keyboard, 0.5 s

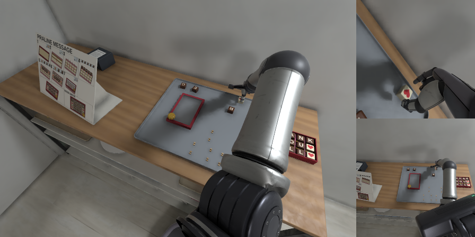R 318 582 602, 1 100 3, 33 -3 94, 28, tips 12 11 104, 13 67 106, 6 37 62, -9 34 55. Base. Head -46 52. Camera 1428, 0 78 62, 100 0 0

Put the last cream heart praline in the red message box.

> d1 f14 s1 x10 thumb 0 6 0 index 0 -8 0
